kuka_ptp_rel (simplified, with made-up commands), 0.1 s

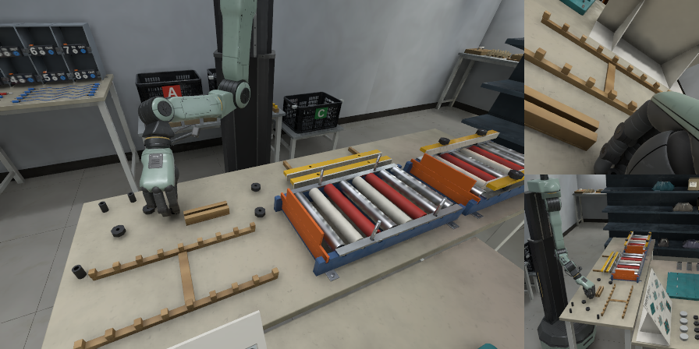R joints 31 2 101 25 -72 -41, 543 -164 22, 4 0 -100, 99 14 4, 7, tips 20 40 148, 31 66 150, 8 67 149, -13 49 78. Torso joints 720. Base. Camera 1017 83 487, -81 0 -59, -1 100 2

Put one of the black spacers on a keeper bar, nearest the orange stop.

PTP_REL {A1 0.00, A2 0.06, A3 0.43, A4 -0.06, A5 -0.44, A6 0.21}
GRIP(0.0)
SET_index({index_x 0.3, index_y -1.3, index_z 0.1})
